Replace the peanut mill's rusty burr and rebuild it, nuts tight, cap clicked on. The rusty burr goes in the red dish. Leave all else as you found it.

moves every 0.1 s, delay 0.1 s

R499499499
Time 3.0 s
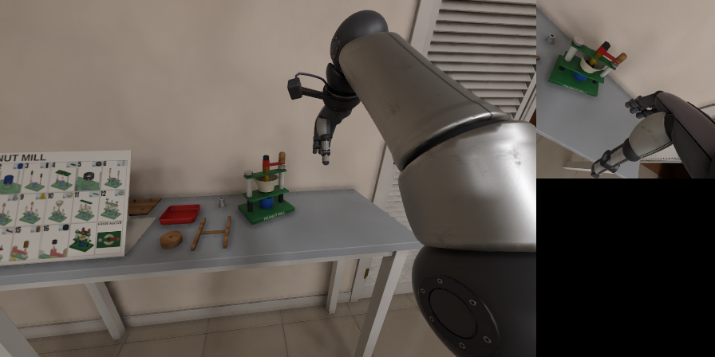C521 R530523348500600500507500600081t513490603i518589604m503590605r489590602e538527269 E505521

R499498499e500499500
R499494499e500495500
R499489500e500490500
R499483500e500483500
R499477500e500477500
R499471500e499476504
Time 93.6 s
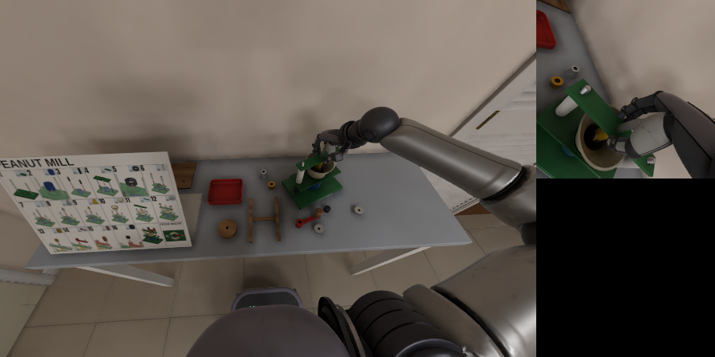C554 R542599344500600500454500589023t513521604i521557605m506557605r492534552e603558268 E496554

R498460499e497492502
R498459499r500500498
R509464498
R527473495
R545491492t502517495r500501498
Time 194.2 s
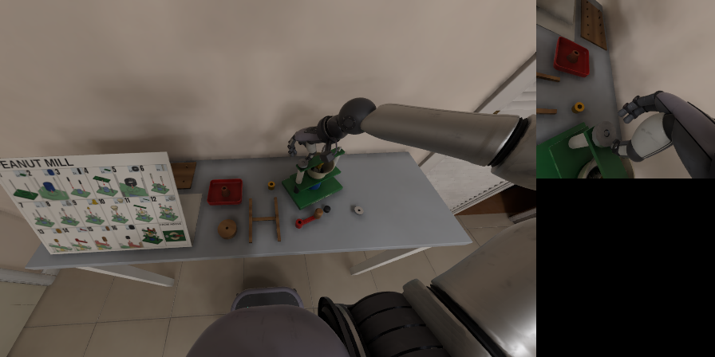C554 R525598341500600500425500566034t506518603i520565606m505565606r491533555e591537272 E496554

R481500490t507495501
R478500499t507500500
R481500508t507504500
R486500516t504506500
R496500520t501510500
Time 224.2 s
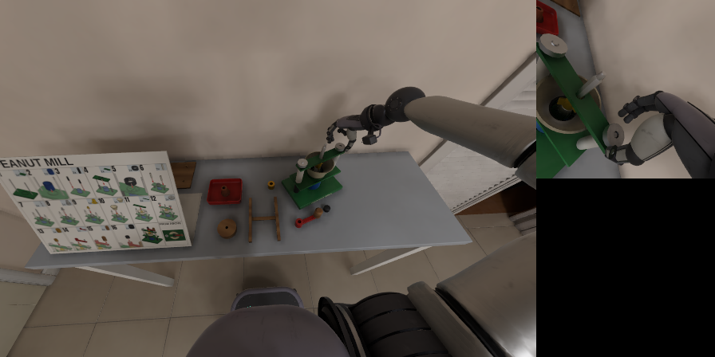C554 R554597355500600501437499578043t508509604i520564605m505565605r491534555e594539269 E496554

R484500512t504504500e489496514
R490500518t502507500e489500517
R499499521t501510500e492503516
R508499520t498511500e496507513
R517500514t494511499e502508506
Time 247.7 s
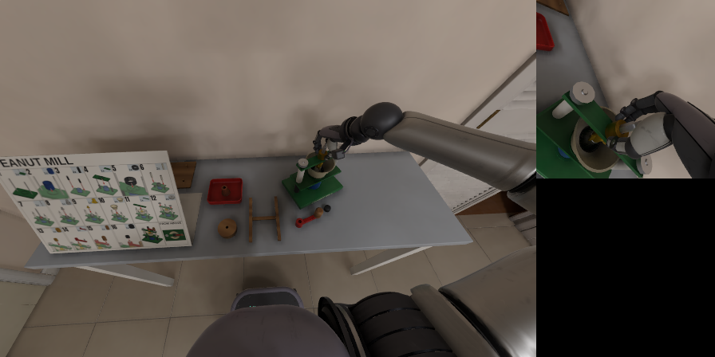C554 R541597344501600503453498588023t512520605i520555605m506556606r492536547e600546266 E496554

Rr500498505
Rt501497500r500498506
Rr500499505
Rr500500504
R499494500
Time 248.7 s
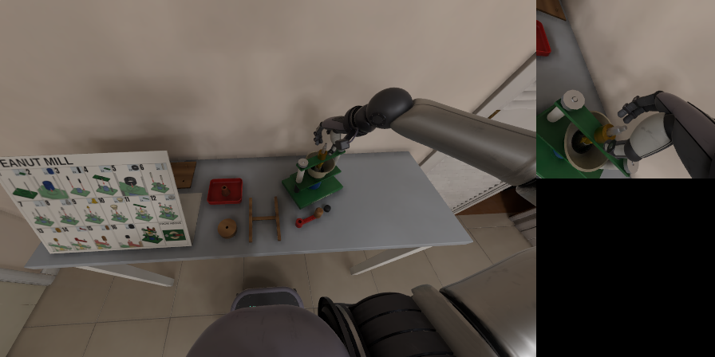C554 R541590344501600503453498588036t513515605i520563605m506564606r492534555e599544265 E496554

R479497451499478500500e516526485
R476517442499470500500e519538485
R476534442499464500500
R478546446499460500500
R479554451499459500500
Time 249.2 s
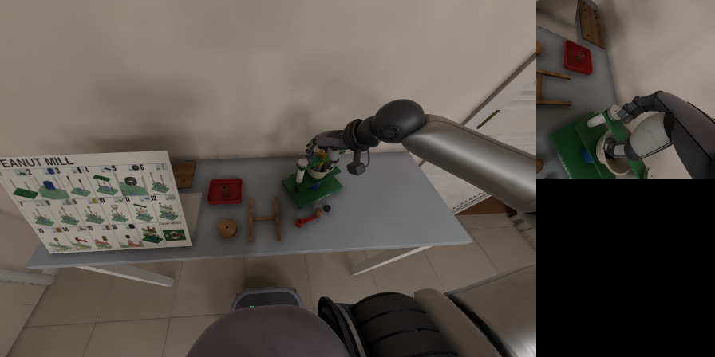C554 R534591326500600502426498568036t513515605i520563605m506564606r492534555e604553260 E496554

R481559455498459500500
R483563461498459499500
R485566467499459499500
R489564475499464500500
R492556483499474500500
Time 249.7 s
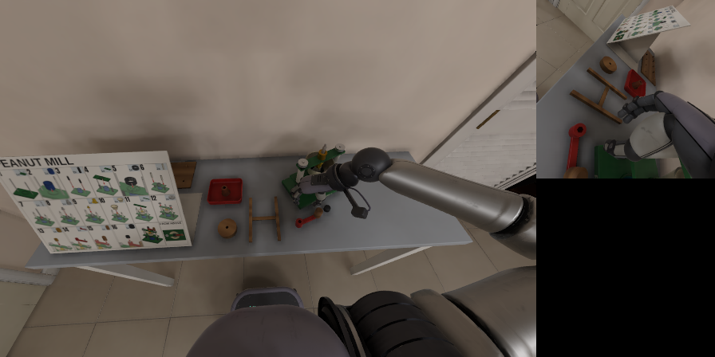C554 R527615310500600500402500519036t513515605i520563605m506564606r492534555e606562260 E496554

R496541490500484500500
R498524495
hold
hold
hold
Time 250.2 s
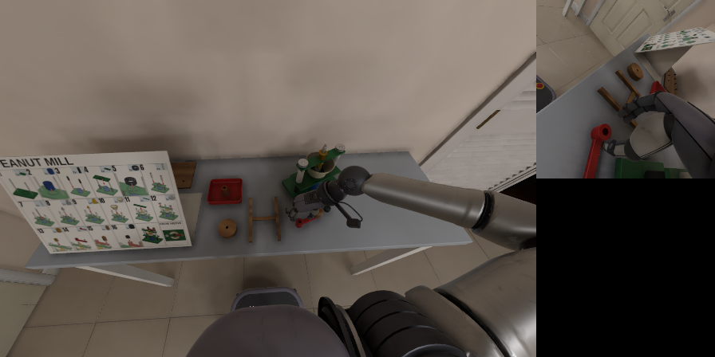C554 R526628307500600500400500500036t513515605i520563605m506564606r492534555e604561266 E496554

hold
R499510500
R498520500
R498526500
R499525500
R499517500
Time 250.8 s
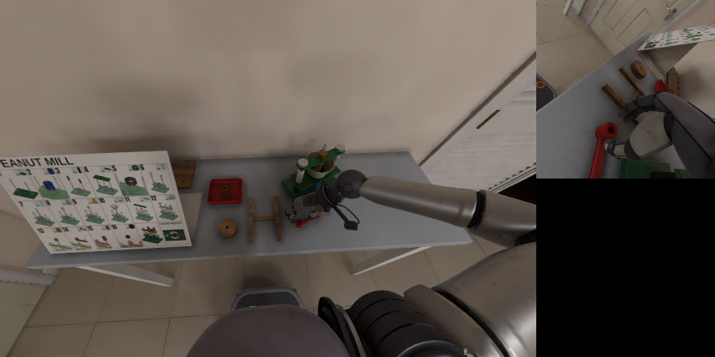C554 R526633307500600500400500500036t513515605i520563605m506564606r492534555e603562268 E496554

R499509499
hold
hold
hold
Rt500505500i500495500m500495500
Rt500506500m500494500
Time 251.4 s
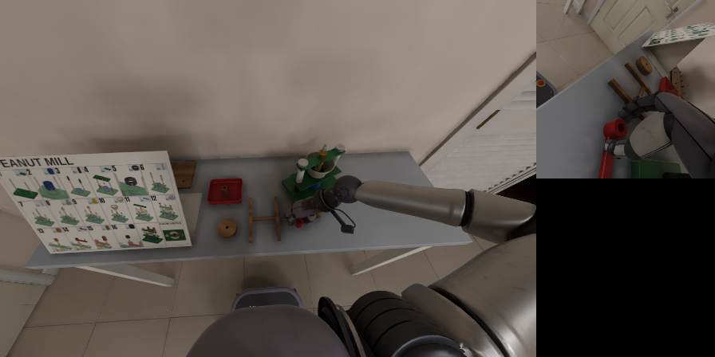C554 R526637307500600500400500500036t513515605i520563605m506564606r492534555e603562269 E496554

Ri500495500m500494500
Rt500505500i500494500m500494500
Rt500505500i500495500m500494500
Rt500505500i500494500m500494500
Rt500501500i500494500m500494500
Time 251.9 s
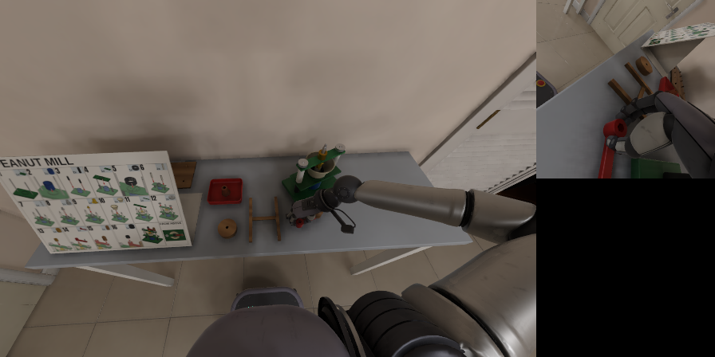C554 R526637307500600500400500500023t513521605i520556606m506556606r492534555e603562269 E496554

Ri500499500
Rt501509498i499496499m499496498
Rt501517495i498494497m499495496r500500498
R500499500t502519494i498493497m499494496
R499493500t502515496i499494498m500495498r500500498
R499485502t502513496i499493498r500500498
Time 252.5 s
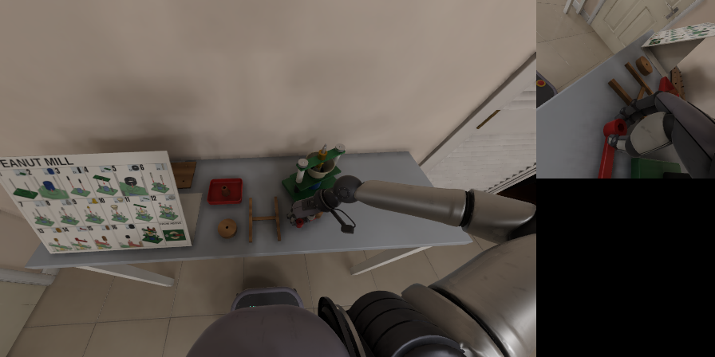C554 R526637307500600500400500500016t512524604i520553605m505551605r492534554e603562269 E496554

R500471505i499492498r500500498
R503459509r500500498
R506447515500499500500t501513496r500500498
R508439521t501515495i498490497m500494497r500500498
R510434526500498500500t501517495m500493497r500500498
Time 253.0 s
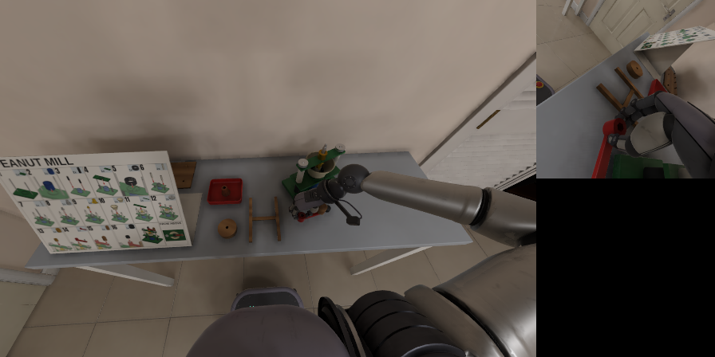C554 R527626309500600500400500500015t513524604i520553606m505551605r492534551e604560266 E496554

R511432529t502517494i498489496r500501498
R512433531500498500500r500501498
R512434533500498500500
R513435536500498500500
R515438539500498500500r500501499
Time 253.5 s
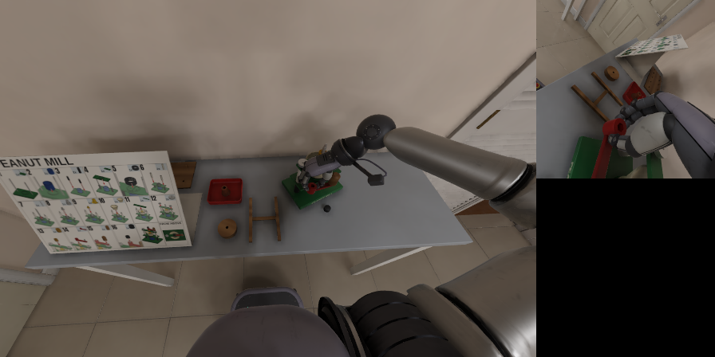C554 R532601321500600500400500498015t512524604i520553605m505551605r492535548e601553267 E496554

R517443544500498500500
R519451547500498500500
R518468546
R516486541
R511499528
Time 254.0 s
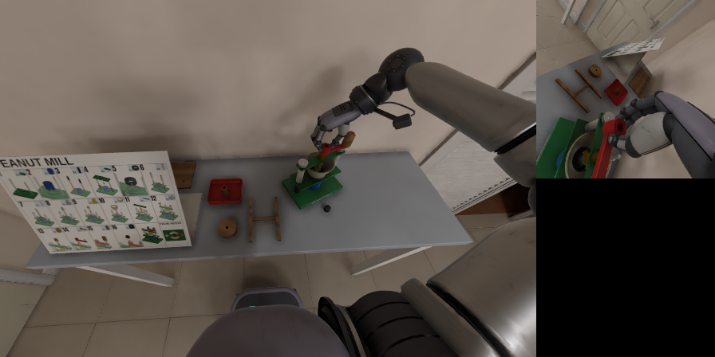C554 R539580338500600500400500495015t512524604i520553605m505551605r492536547e593543275 E496554

R506505515
hold
hold
hold
hold
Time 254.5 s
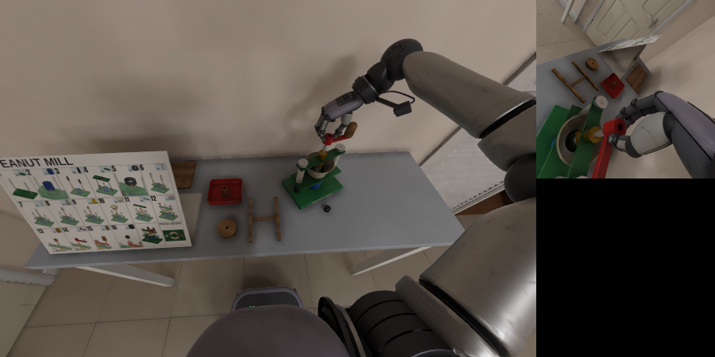C554 R542581345500600500400500495015t512524604i520553605m505551605r492536547e589543280 E496554

R499500499501498499500
R499500499503496498500e501504501
R498500499505493498500
R498500498505492498500
R498501498505493498500
R498503498
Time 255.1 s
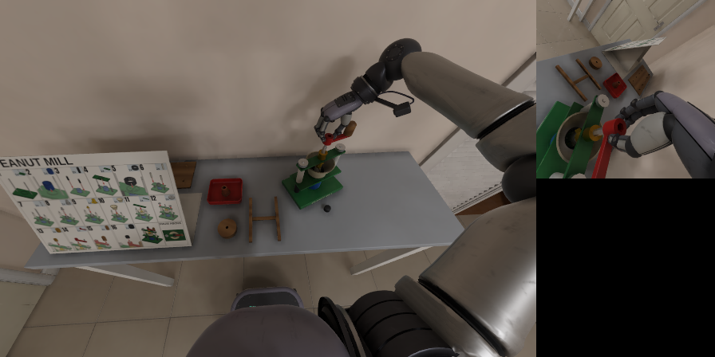C554 R542581345501600504401502489015t512524604i520553605m505551605r492536547e589544280 E496554

R499505499
R499506499
R499507499
R499507499
R499506499
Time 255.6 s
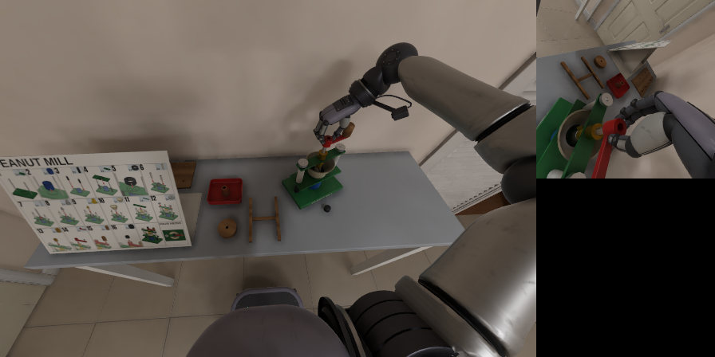C554 R541583345502600506401503485015t512524604i520553605m505551605r492536547e590544280 E496554

R499506499
R499506499
R499507499
R499507499
R499507499
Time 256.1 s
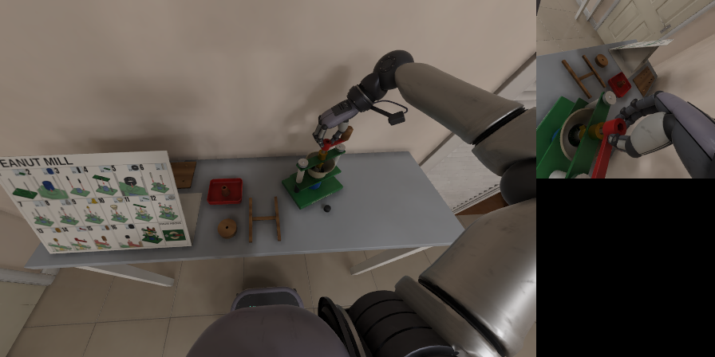C554 R542586345502600506401503485015t512524604i520553605m505551605r492536547e590545280 E496554

R499507499
R499507499
R499507499
R499507499
hold
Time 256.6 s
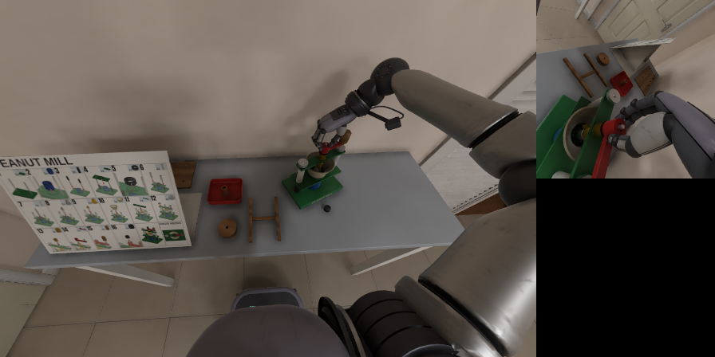C554 R541589345502600506401503485015t512524604i520553605m505551605r492536547e591546280 E496554

hold
hold
R499501499t501511497i499493498m500496498
Rt500503500i500498500m500499500
Rt500499500i500501500m500501500
Rt500498500i500503500m500503500
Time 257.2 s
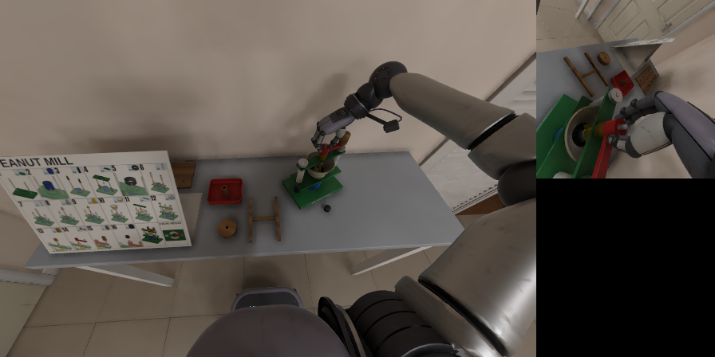C554 R541591345502600507401503485016t512523604i520553606m505551605r492536547e591547280 E496554

Rt500497500i500504500m500504500
Rt501495500i500505500m500508500r500500501
Rt501491500i500508500m500510500r500499504
Rt501490500
Rt501491500m500505500r500499504
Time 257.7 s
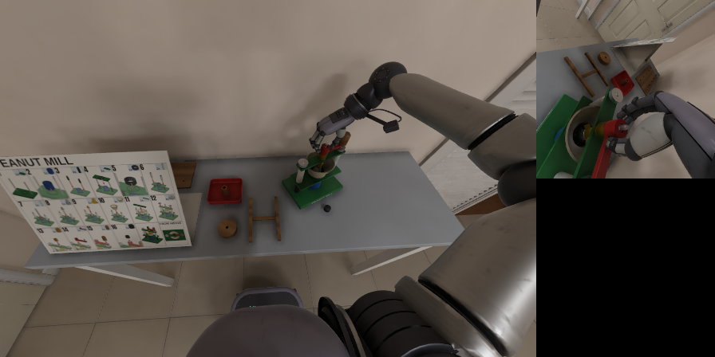C554 R542591345502600506401503485032t512517604i520561605m505560605r492536549e591547280 E496554

R499499500t500498500r500499504
R499494500t500502500r500499504
R499481500t500504500r500499503
R501472496
R507477480499502500500
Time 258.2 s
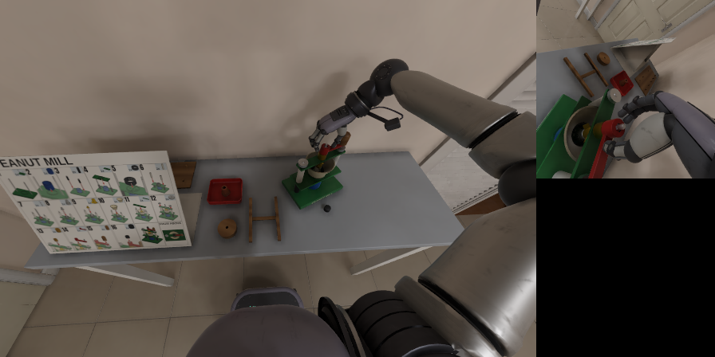C554 R542588345502600507401503485037t513514604i520564605m506563605r492534555e591546280 E496554

R513493465499503500500
R518516454498505501500
R518534453498506501500
R516548458497507501500
R512557465497507501500
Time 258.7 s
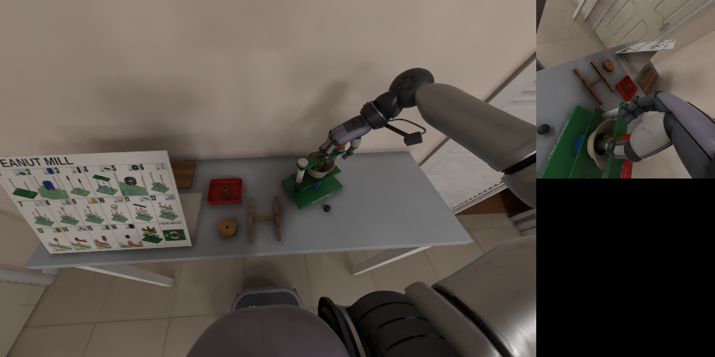C554 R547591332502600505400502491036t513515604i520564605m506563605r492534555e599550270 E496554

R509562472497507501500
R507565477498506501500
R505567483498506501500
R504565488498506501500
R502556493498505501500
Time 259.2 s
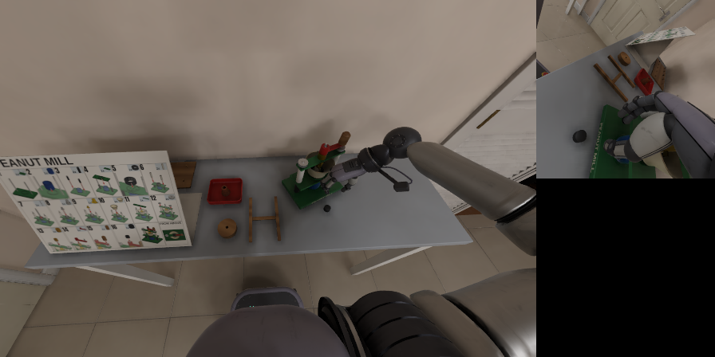C554 R551615322501600501400501500036t513515604i520564605m506563605r492534555e607564259 E496554

R501544495
R500527498
hold
hold
hold
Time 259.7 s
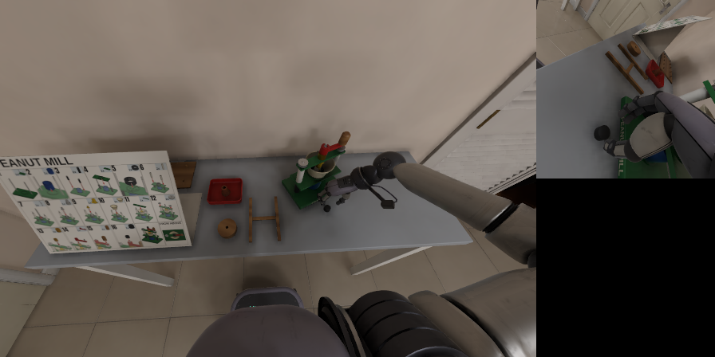C554 R552629320500600500400500503036t513515604i520564605m506563605r492534555e607567259 E496554

hold
R499509500t500501500i500498500m500499500
R498519500t500503500
R498525500t500509499i500495499m500496499r500500499
R498524500t500503500i500498500m500499500r500500501
R499516500t500499500i500501500
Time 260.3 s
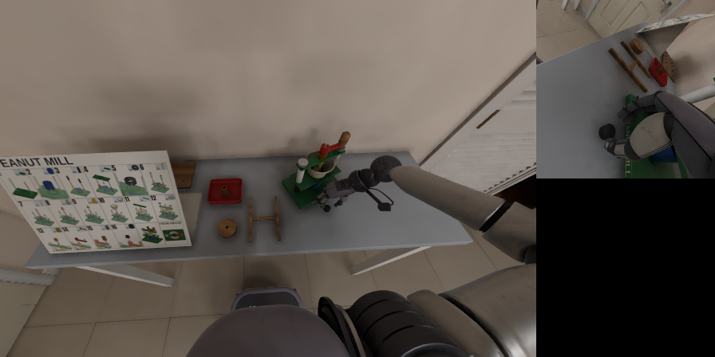C554 R552634320500600500400500503031t513518604i520561605m505562605r492534555e607567260 E496554

R499509499r500500501
Ri500501500
hold
hold
hold
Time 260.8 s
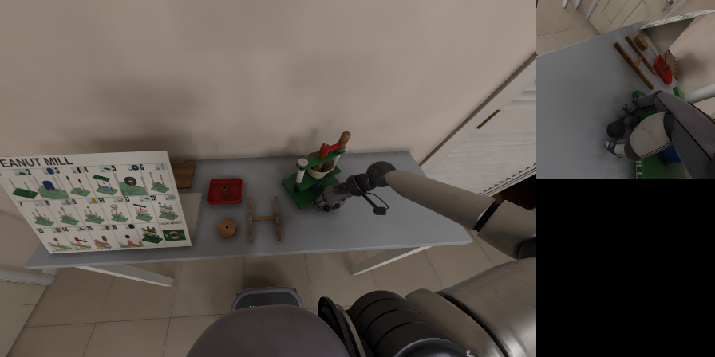C554 R552638320500600500400500503032t513517604i520562605m506562605r492534556e606567262 E496554

Rt500504500i500495500m500495500
hold
Rt500504500i500495500
Rt500504500i500495500m500495500
Ri500495500m500495500
Rt500503500i500495500m500495500
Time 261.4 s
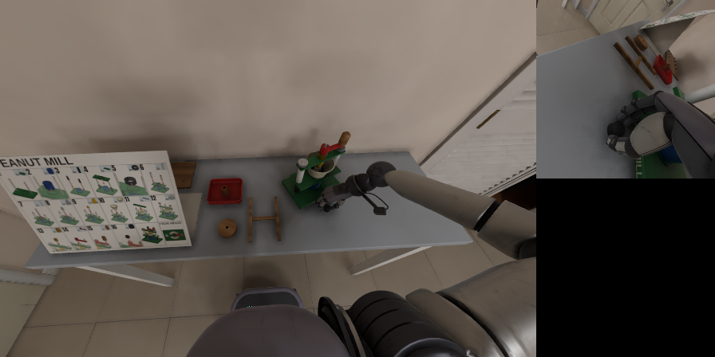C554 R552638320500600500400500503021t513522604i520555605m506555605r492534556e606567262 E496554

Rt500504500i500495500m500495500
Rt499500500i500499500m500499500
Rt500505499i499498499m500498499r500500499
Rt501511497i499496498m499496498r500500497
Rt501515496i499494498m499494497
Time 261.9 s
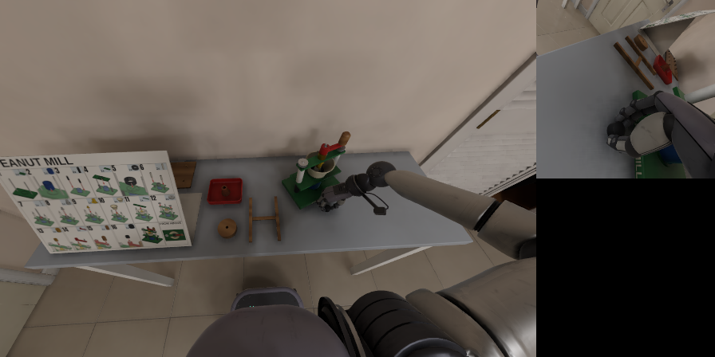C554 R552638320500600500400500503017t513523604i520552605m506552605r492534555e606567262 E496554

hold
R499496500i499493498m500493497r500500498
R499489500r500500498
R499478501500502500500t501513496r500500498
R499466501500506500500r500500498
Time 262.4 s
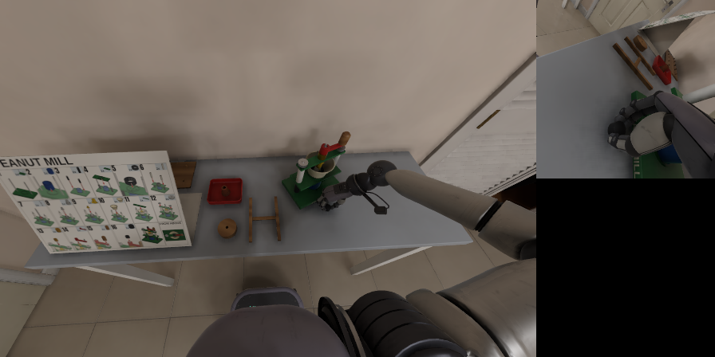C554 R552637320500600500400500503015t513524604i520551605m505552605r492534552e606566261 E496554

R498453502500513499500
R498441503500521499500r500500498
R497433505500528499500
R496429508500533500500
R494429511500535500500r500501498
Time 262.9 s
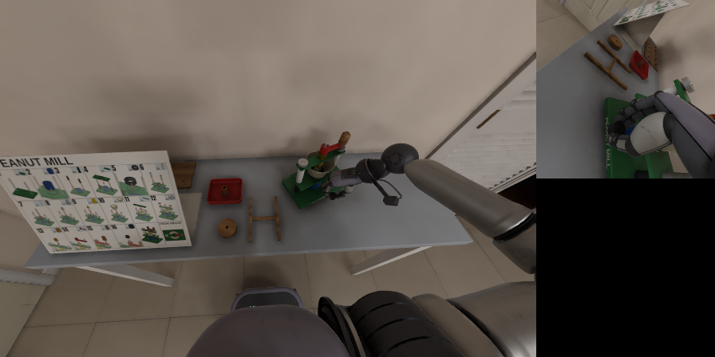C554 R551617322501600500403501526015t513524604i520551605m505552605r492534549e608569254 E496554

R493429515500535500500
R491431520501535500500
R489432525501535500500e493466516
R487438532501535501500r500501499
R483446540500535501500
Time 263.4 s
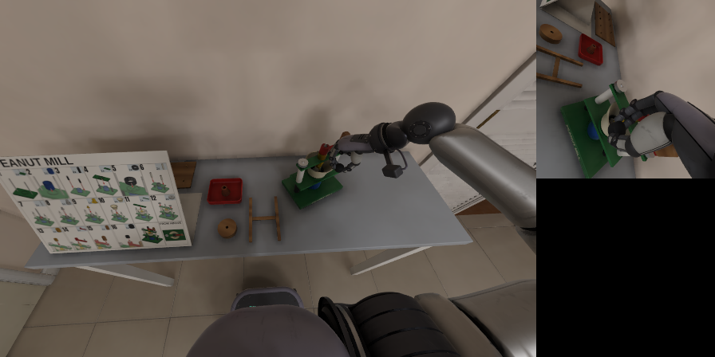C554 R549590329501600500426501567015t513524604i520551605m505552605r492535547e608564255 E496554

R482463543500531501500
R482484542500523500500
R486501532501514500500
R492508520
hold
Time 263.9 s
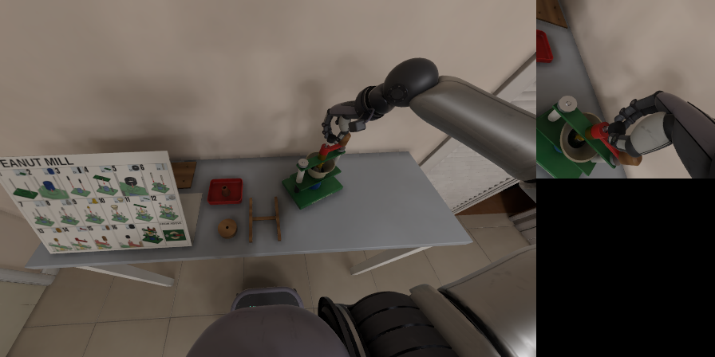C554 R543580344501600500452501588015t513524604i520551605m505552605r492536546e601547265 E496554

hold
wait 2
R498500499500500500500
hold
R498500498499500500500
R497499497498500500500
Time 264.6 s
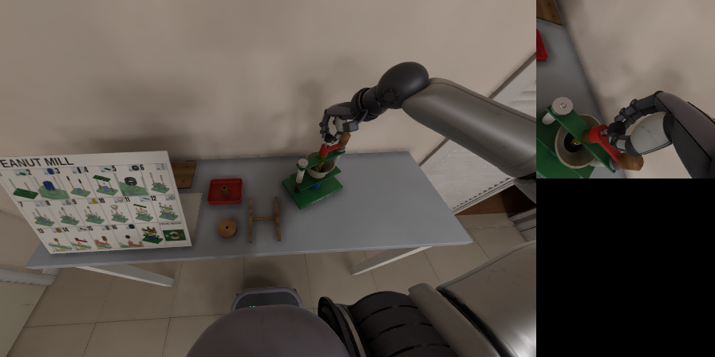C554 R542581345501600500454500589015t513524604i520551605m505552605r492536546e599546267 E496554

R497499497
hold
R498499498499500500500
hold
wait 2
R499500500
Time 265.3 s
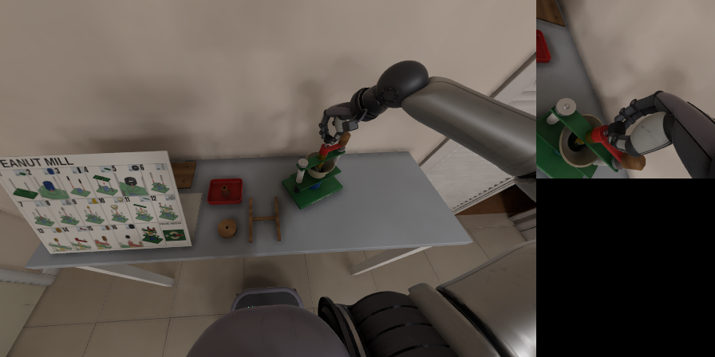C554 R542581344500600498453502589015t513524604i520551605m505552605r492536546e599546267 E496554

R499502500
R499505500
R499506500
R499507500
R499507500
R499508499
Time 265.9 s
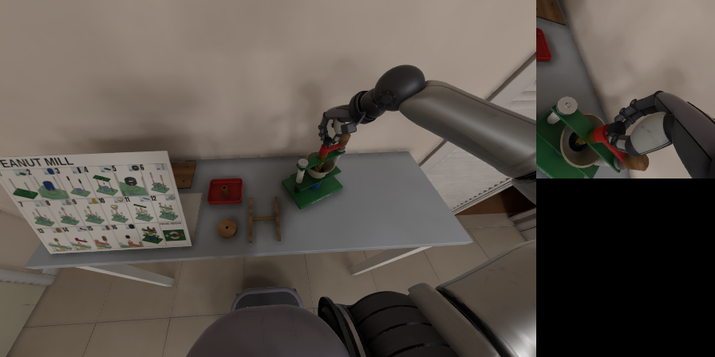C554 R542583344500600498453502588015t513524604i520551605m505552605r492536546e599546267 E496554

R499508499
R499508499
hold
R499503500
hold
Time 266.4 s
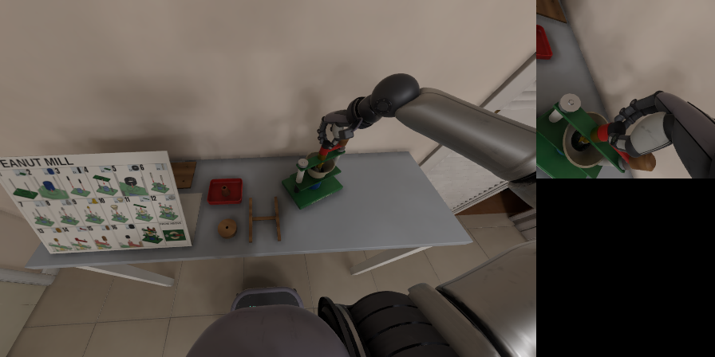C554 R542586344500600498453502589014t513524604i520551605m505552605r492536546e600547267 E496554

hold
Rt500508498i499496499m500496499
Rt500501500i500499500m500499500
Rt500499500i500501500m500501500
Rt500498500i500503500m500503500
Rt500497500i500504500m500504500
Rt500496500i500504500m500504500
Rt500498500i500505500m500504500r500499502
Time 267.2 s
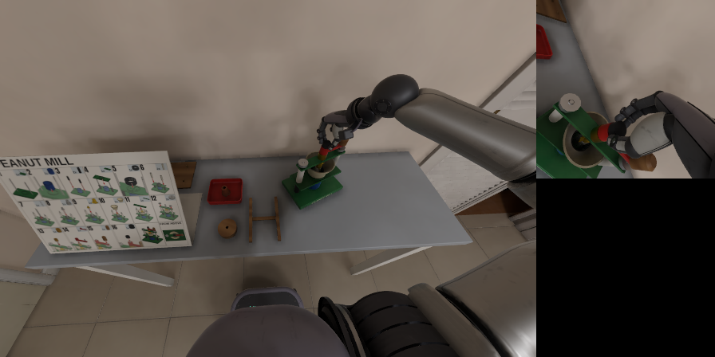C554 R542586344500600498453502589020t513522604i520554605m505554605r492536546e600548267 E496554

Rm500503500r500499504
Rr500498507
Rr500499506
R499496500501500500500r500499505
R500487500502500500500
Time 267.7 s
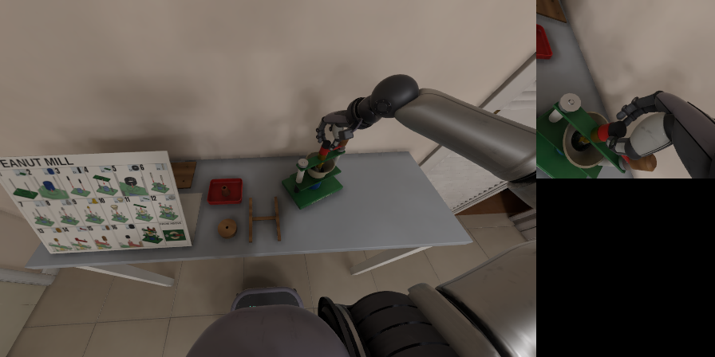C554 R542586344500600498453502589027t513520604i520559605m505559605r492534553e600548267 E496554

R500482500
R500484500502500500500
hold
hold
hold
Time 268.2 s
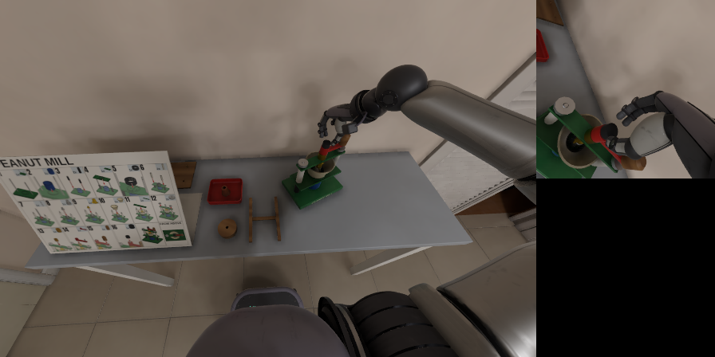C554 R542582345500600500453500589027t513520604i520559605m505559605r492533555e600547266 E496554

hold
Rt500505500i500495500m500495500
hold
Ri500495500m500495500
Rt500504500i500495500m500495500
Rt500504500i500495500m500495500
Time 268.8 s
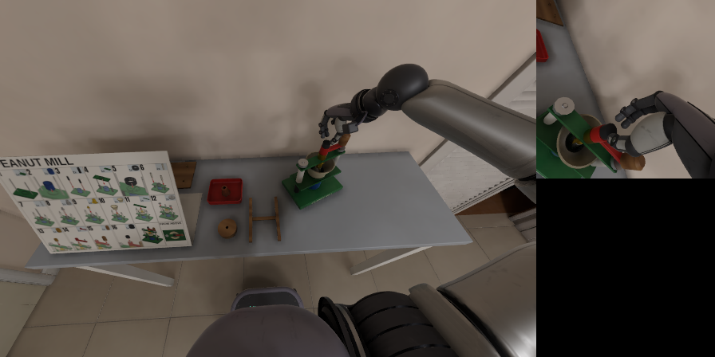C554 R542582345500600500453500589018t513524604i520554605m505554605r492533555e600547266 E496554

Rt500504500i500495500m500495500
Rt500504500i500495500m500495500
Rt500504500i500495500m500495500
Rt500504500i500494500m500495500
Rt500504500i500495500m500495500
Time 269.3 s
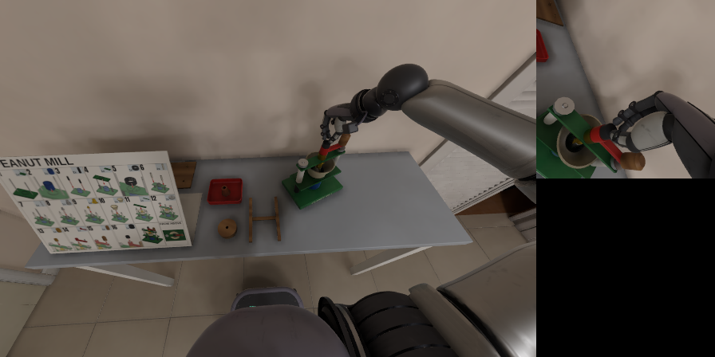C554 R542582345500600500453500589004t513530604i520546606m505546605r492533555e600547266 E496554

Rt500504500
Rt500505500
R499500499t500502499i499498499
R498502499t500506498i499496498m500497498
R498506499t500508497i499495498m499496498r500500498
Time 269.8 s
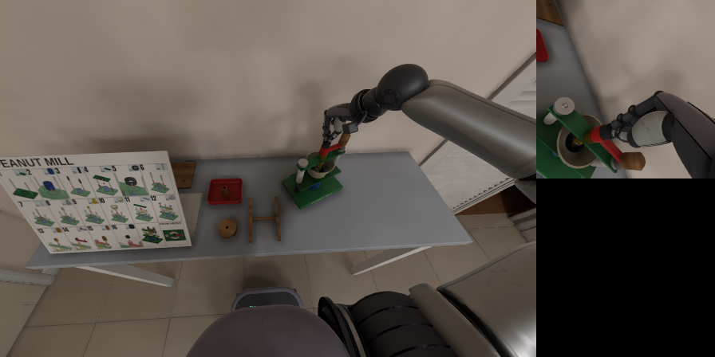C554 R542582345500600500453500589000t513534604i520542605m505542606r492533555e600547266 E496554

R498509499t500504499i499498499m500498499
R499511499m500498499r500500497
R499514499t501506498i498495499m500496499
R500516500r500501498
R501517501
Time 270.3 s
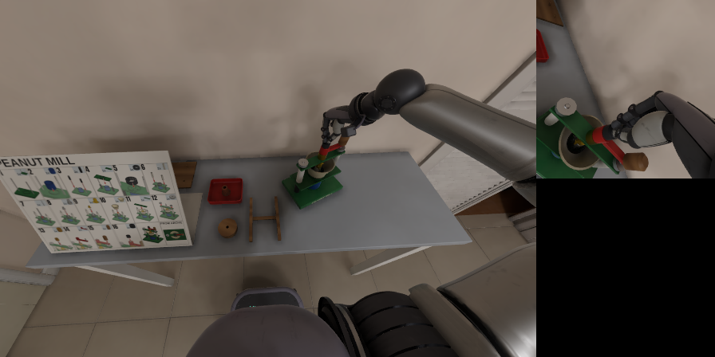C554 R542583345500600502453498588000t512534604i520541605m505540604r492533552e600547267 E496554

R501517501
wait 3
R501514502
R501506502
R501499501
R501495501
